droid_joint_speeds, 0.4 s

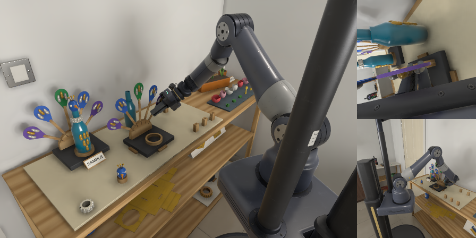R joints -11 61 74 71 57 -57, 581 277 102, 4 81 -58, 34 -56 -76, 9. Torso joints 532. Base. Camera -302 481 625, 80 -29 -52, -33 -94 2

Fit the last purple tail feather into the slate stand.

[0.00, 0.00, 0.00, 0.00, 0.00, 0.00, 0.75, 0.000, 0.000, 0.000, 0.000]
